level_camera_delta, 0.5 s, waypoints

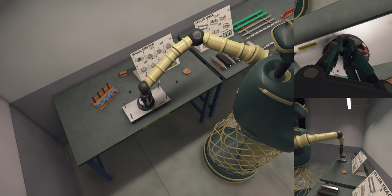R -136 1331 829, 0 100 1, -100 0 7, 14. Base. Camera 2289, -9 83 55, 99 11 0

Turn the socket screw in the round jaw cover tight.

R514500508500376499500 B500500500
